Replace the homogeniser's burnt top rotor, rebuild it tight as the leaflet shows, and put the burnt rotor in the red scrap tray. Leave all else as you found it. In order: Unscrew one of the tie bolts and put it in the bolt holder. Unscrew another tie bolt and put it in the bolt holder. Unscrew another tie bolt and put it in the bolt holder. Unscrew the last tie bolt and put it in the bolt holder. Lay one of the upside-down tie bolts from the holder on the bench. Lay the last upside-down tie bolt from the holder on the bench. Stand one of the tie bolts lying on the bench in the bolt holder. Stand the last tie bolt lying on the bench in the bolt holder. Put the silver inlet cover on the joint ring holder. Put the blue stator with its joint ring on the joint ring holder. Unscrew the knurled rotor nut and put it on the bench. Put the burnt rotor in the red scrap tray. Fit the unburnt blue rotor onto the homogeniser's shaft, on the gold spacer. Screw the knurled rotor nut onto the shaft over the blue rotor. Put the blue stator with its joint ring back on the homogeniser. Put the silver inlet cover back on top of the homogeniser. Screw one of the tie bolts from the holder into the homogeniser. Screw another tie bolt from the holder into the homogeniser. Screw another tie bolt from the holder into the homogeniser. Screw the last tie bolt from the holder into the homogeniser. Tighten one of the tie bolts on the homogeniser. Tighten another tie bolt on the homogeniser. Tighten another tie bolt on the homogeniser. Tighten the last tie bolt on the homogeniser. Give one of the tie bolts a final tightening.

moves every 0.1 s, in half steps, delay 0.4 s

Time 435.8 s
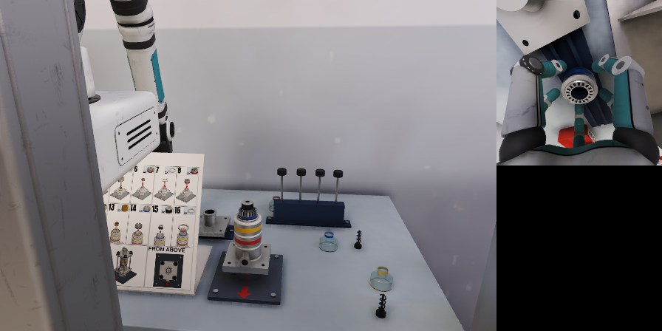C518 R442616485500600500401500490074t500455646i543486646m527536646r473536646l457486647e442461442

hold
hold
hold
Rt500503500i497501500m498498500r502497500l504501500
Rt500506500i494502500m496495500r504495500l507502500
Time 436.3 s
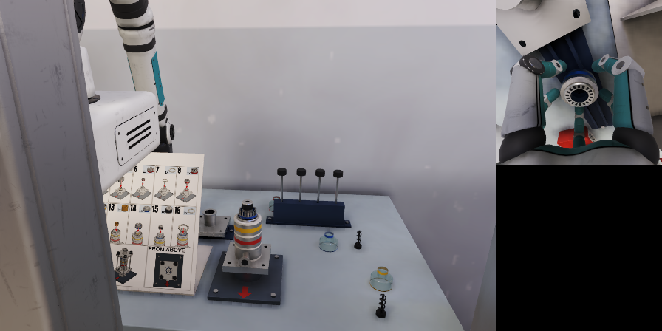C518 R442617486500600500401500490074t500455646i543486646m527536646r473536646l457486647e442461443

Rt500509500i491503500m494493500r506492500l510503500
Rt500510500i490503500m494492500r506492500l505502500
Rt500504500i496502500m497497500r503496500l505502500
Rt500504500m497497500r501499500l504501500
Rt500506498i490504496m494492497r507491496l511503496
Rt500514494i478507490m488482491r513482490l521507490
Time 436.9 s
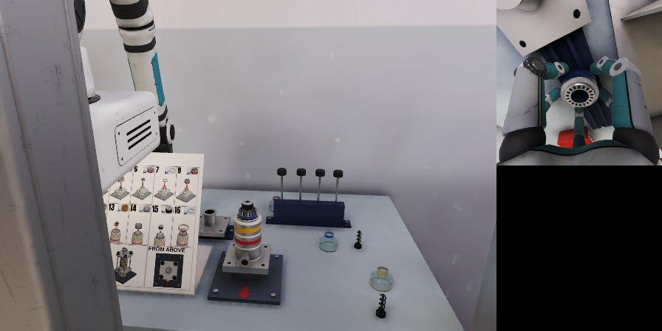C518 R442617486500600500401500490059t500463646i536488647m522531646r478530647l465488647e442461443

Rt500520490i470510484m482475484r518475484l528510484
Rt500519491i471510485m483476485r518476485l527510485
R501484498r517476486
R501464498i472510486l526510486
R504440497
